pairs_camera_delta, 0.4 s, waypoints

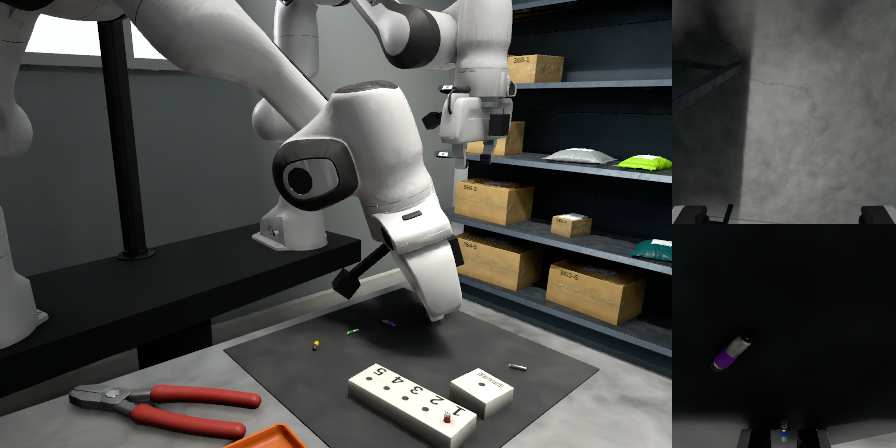R 120 103 599, 32 91 27, -10 -26 96, 14. L 251 -117 853, 0 97 26, 68 -19 71, 80. Camera 270, 0 -97 -26

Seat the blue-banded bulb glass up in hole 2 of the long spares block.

R: position x=-1 y=+4 z=+1 rotation rx=+0.0 ry=+0.6 rz=-2.0 grip=-5 | L: position x=+0 y=+0 z=+0
